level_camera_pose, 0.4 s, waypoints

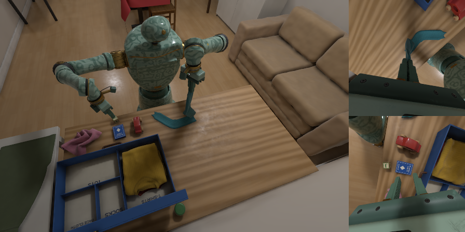R -313 707 463, 17 99 2, 73 -12 -68, 33. L 107 588 543, 7 99 -11, -69 13 72, 3. Base. Camera 1677, 3 84 54, 100 -4 0
R422677366517599502573488432033 L527647386507599489431513572003 B500500500

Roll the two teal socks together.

L527647386507599489432513572004
